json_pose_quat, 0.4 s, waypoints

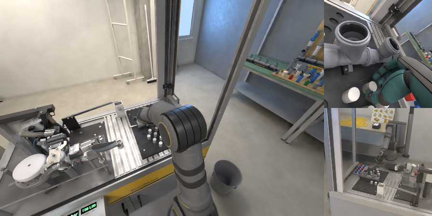R 499 -68 29, 0 0 -100, 57 -82 0, 26, tips 13 20 104, 18 59 105, 3 58 105. Base. Camera 16 122 619, 69 -33 -65, -43 -90 0
{"arm": {"position": [0.499, -0.068, 0.029], "rotation": [0.002, -0.954, -0.299, 0.002], "gripper": 0.026, "thumb": [0.013, 0.020, 0.104], "index": [0.018, 0.059, 0.105], "middle": [0.003, 0.058, 0.105]}, "base": [0.000, 0.000, 0.000]}

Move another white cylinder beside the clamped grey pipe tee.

{"arm": {"position": [0.500, -0.069, 0.018], "rotation": [0.001, -0.954, -0.299, 0.001], "gripper": 0.016, "thumb": [0.013, 0.025, 0.104], "index": [0.018, 0.055, 0.105], "middle": [0.003, 0.054, 0.105]}}
